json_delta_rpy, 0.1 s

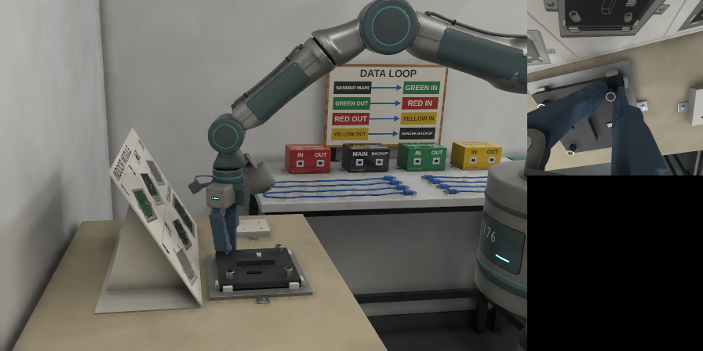R 716 -137 44, 0 0 -100, -51 -86 0, 14. Base. Camera 822 932 498, -16 -95 -27, -99 16 2

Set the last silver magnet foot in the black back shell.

{"arm": {"position": {"x": 0.1, "y": -0.1, "z": -1.0}, "grip": 0.12}}
